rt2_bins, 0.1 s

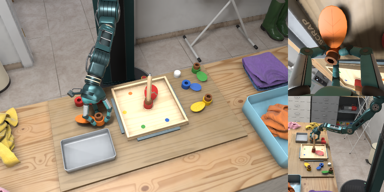R 660 -143 52, 41 8 -91, -62 76 -21, 31, tips 0 -28 152, 15 9 138, -23 13 154. Camera 1278 -95 966, -61 13 -78, 18 98 3

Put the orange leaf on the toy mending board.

0 128 128 125 127 133 126 226 128 128 128 128 128 128 128 128 128
